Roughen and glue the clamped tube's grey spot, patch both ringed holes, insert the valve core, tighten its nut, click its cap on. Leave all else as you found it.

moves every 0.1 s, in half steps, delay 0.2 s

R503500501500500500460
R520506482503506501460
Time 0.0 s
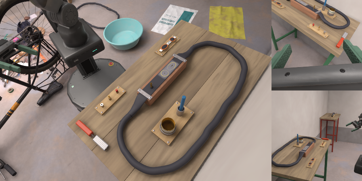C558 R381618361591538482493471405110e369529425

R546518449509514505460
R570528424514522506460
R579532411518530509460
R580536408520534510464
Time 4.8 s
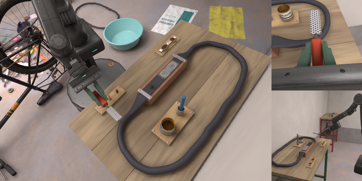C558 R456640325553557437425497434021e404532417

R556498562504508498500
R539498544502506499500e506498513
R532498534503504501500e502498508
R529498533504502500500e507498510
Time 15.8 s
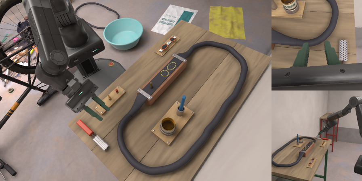C558 R459642313563568463449500414032e406539403

R614482525498480496500
R615486522498480496500
R617488522498480496500
R617494522499482498500
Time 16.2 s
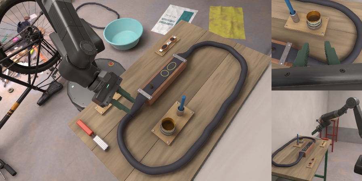C558 R484639317569567472462500407032e415541404

R616498520499484498500
R604506514498486496500
R583514507498488496500
R552514502
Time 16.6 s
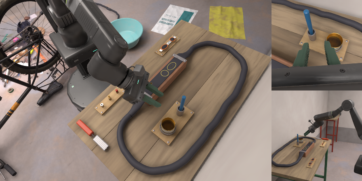C558 R509638321573566481475500403032e426546402

R521506501
hold
hold
hold
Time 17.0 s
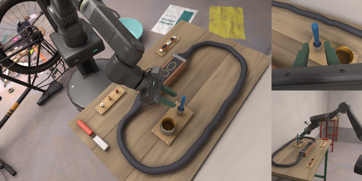C558 R519641322574565483479499402032e433552399

R498498501
hold
R496498500
hold
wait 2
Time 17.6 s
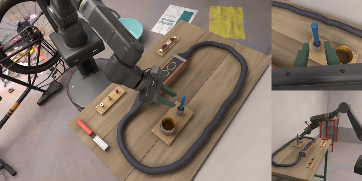C558 R518641321575565483478500402032e433552399

R521512497500498500497
R541528494502498499500
R546538494
R536530496
R525522497
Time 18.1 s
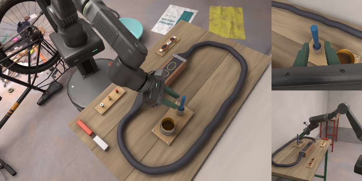C558 R522644320575565484479500402032e436555397

R519516498
R511508499
hold
hold
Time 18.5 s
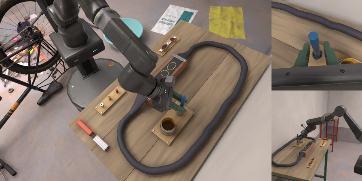C558 R529649319575564485479500402029e441560395

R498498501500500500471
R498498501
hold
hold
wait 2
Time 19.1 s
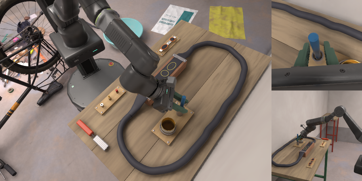C558 R529650319575565485479500402029e441561395

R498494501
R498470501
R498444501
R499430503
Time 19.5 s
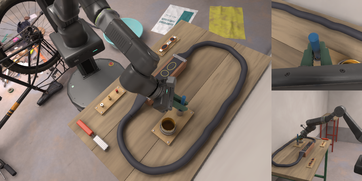C558 R529650319575565485479501402012e441561395

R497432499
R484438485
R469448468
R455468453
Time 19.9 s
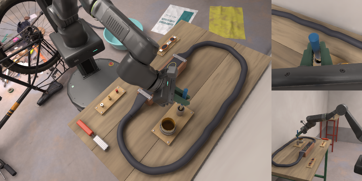C558 R529637319575565485479500402013e439556398

R450492446
R453520449
R461540461
R477554480
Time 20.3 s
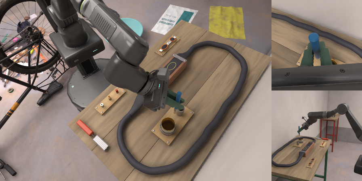C558 R521630310575565485479501402012e434556395

R493558495
R500558500
R499550503
R499528503
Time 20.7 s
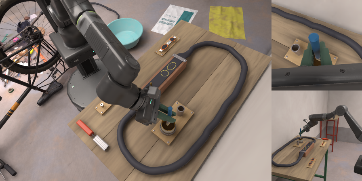C558 R516641304575564485479501402012e434560389

R499506503
R498478501
R498456501
R499444503
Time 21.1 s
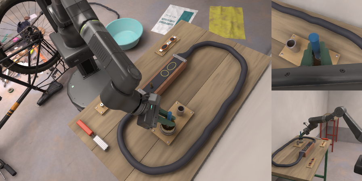C558 R516648305575565485479501402012e435563387

R501442506
R500444522
R497452544
R495464560
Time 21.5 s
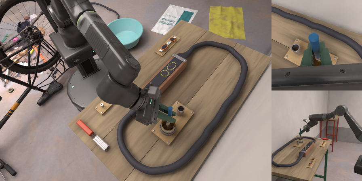C558 R516637305575565485479500402012e433559390

R493476570
R493486574
R493492574
R494496576
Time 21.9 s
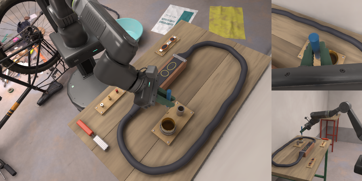C558 R515630316575564484479500402012e430550399

R492498577
R490502576
R489506574
R486510573
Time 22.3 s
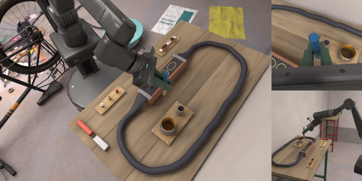C558 R514629332575564484479500402012e427542410

R485514571
R482520564
R479524552
R483516530
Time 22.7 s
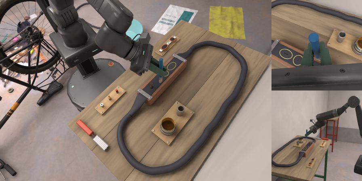C558 R512631348575564484479500402012e423537418

hold
hold
hold
hold
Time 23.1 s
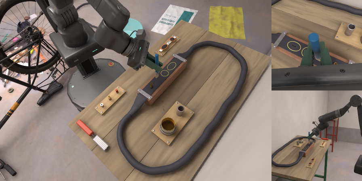C558 R509635355575565484479500402012e422535421

hold
hold
R508512503
R516524506
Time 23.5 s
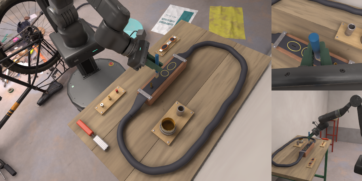C558 R509635355575565485479500402012e422535421

R516522510
R514512515
R523504529
R537504544
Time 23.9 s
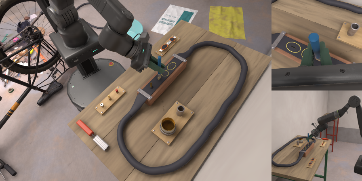C558 R512639356575565485479501402012e425537420

R546504555501500497500
R548504559
R548504559
R548502559
